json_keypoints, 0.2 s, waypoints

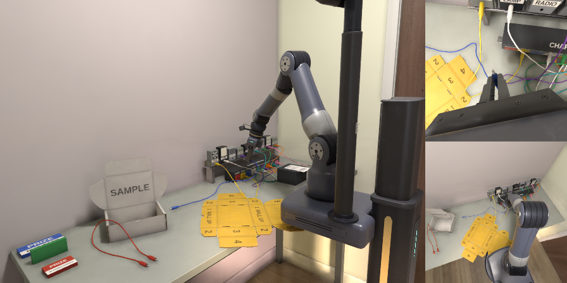R 526 -120 148, 27 13 -95, 42 -91 0, 10. Base. Camera -400 1043 549, 70 -69 -20, -71 -70 -4
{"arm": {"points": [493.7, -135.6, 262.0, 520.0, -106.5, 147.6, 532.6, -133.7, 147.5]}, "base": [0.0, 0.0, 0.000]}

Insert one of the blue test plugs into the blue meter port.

{"arm": {"points": [489.6, -171.6, 257.3, 523.7, -151.8, 143.5, 529.1, -171.4, 143.6]}, "base": [0.0, -0.1, 0.000]}
